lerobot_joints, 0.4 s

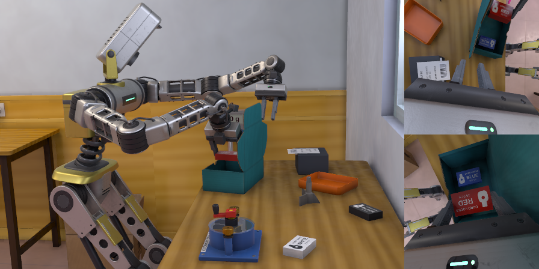R joints 75 35 -66 90 93 -80 -33, 503 -78 119, 5 48 -87, 99 -12 0, 82. L joints 89 18 -53 40 90 -103 -69, 595 141 210, -5 -50 -86, -100 6 2, 28. Torso joints 317. Base. Camera 967 -1810 543, -30 93 -20, 95 30 -4
{"right_j1.pos": 75.0, "right_j2.pos": 35.5, "right_j3.pos": -65.9, "right_j4.pos": 89.6, "right_j5.pos": 93.2, "right_j6.pos": -80.4, "right_j7.pos": -32.7, "right_grip.pos": 75, "left_j1.pos": 88.6, "left_j2.pos": 18.2, "left_j3.pos": -53.0, "left_j4.pos": 39.7, "left_j5.pos": 90.1, "left_j6.pos": -103.5, "left_j7.pos": -68.6, "left_grip.pos": 26, "t1.pos": 316.5, "forward.pos": 0.0, "left.pos": 0.0, "turn_left.pos": 0.0}

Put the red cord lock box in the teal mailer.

{"right_j1.pos": 74.9, "right_j2.pos": 35.6, "right_j3.pos": -65.9, "right_j4.pos": 89.7, "right_j5.pos": 93.2, "right_j6.pos": -80.3, "right_j7.pos": -32.8, "right_grip.pos": 73, "left_j1.pos": 88.6, "left_j2.pos": 16.7, "left_j3.pos": -52.8, "left_j4.pos": 36.3, "left_j5.pos": 90.3, "left_j6.pos": -103.3, "left_j7.pos": -73.2, "left_grip.pos": 26, "t1.pos": 316.5, "forward.pos": 0.0, "left.pos": 0.0, "turn_left.pos": 0.0}
